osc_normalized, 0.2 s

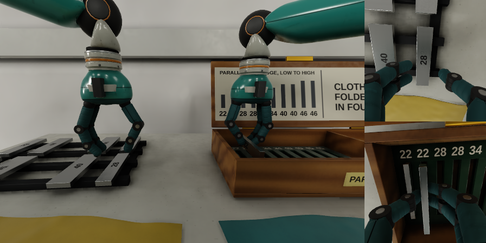R 541 -153 67, -1 1 -100, 0 -100 -1, 3, tips 0 -11 145, 12 9 147, -12 9 146. L 491 141 70, 1 0 -100, 8 -100 0, 39, tips 0 29 145, 12 -27 147, -12 -28 147. Base. Head 0 12. Camera 198 0 184, 98 0 -21, 0 -100 0

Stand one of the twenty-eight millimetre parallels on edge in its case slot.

[0.001, -0.006, -0.035, 0.000, 0.000, 0.000, 1.00, 0.000, 0.000, 0.000, 0.000, 0.000, 0.000, 0.000, 0.000, 0.000, -0.006, 0.006, -0.028, 0.000, 0.000, 0.000, 0.38, 0.000, 0.000, 0.000, 0.000, 0.000, 0.000, 0.000, 0.000, 0.000, 0.000, 0.000, 0.000, 0.000, 0.000]
